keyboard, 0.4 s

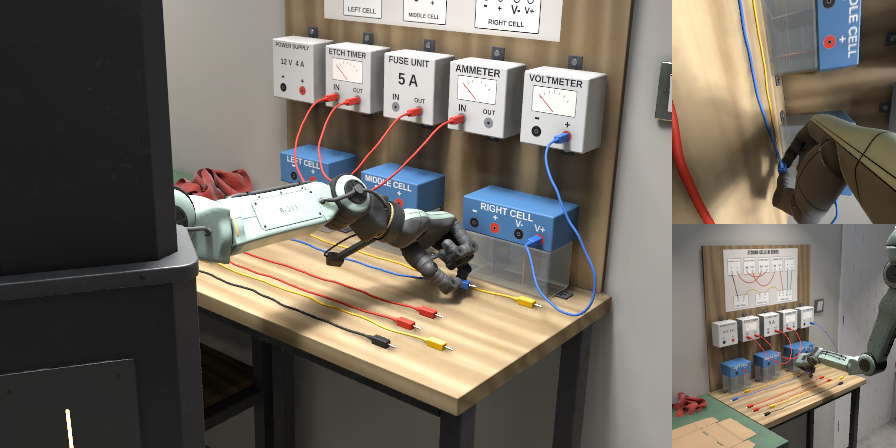R 210 572 1346, 67 69 -27, 48 -12 87, 0, tips 20 41 129, 25 67 131, 8 52 81, -13 49 72. Base. Camera 592, 0 33 94, 100 0 0

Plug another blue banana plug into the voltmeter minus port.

> d2 r54 s10 k4 q9 thumb 1 -4 2 index 0 3 2 middle 0 1 -3 ring 0 1 -3
